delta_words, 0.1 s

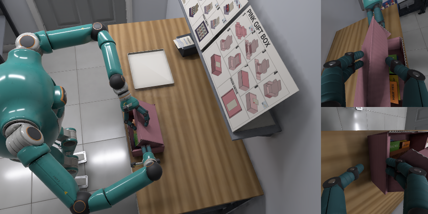R 12 1229 452, -12 81 58, -17 -59 79, 46, tips 0 -32 145, 12 32 147, -12 32 147. L -23 1150 578, 47 63 -62, -86 47 -19, 46, tips 0 32 146, 12 -30 147, -12 -31 147. Base. Camera 2120, 6 86 51, 100 -7 0

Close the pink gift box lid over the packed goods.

R down 8 tipnear 1 close 14t500501500i500492499m500493500 L right 4 down 2 away 2 tipaway 0 close 2t500499500i500500500m500501500 B500500500
